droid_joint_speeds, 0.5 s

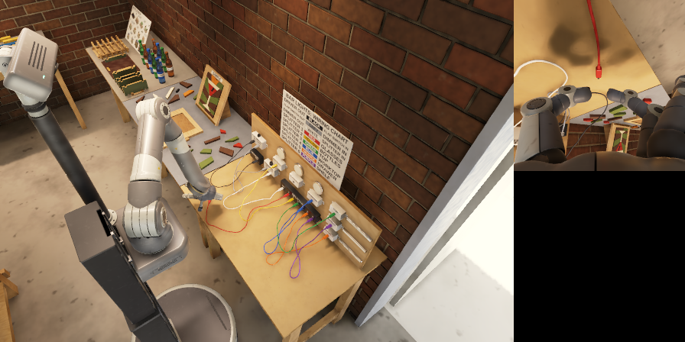R joints -60 61 -21 128 -16 -47 -39, 410 315 906, 27 37 -89, -70 71 9, 24, tips 0 -25 157, 30 124 157, 0 22 160, -30 124 157. Torso joints 987. Base. Camera 19 -713 2280, 38 56 -74, 83 -56 0

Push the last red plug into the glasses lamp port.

[0.00, 0.08, 0.03, -0.05, 0.05, -0.04, -0.02, 0.84, 0.000, 0.000, 0.000, 0.000, 0.000, 0.000, 0.000, 0.000, 0.000, 0.000, 0.000, 0.000, 0.000, 0.000, 0.000, 0.000]
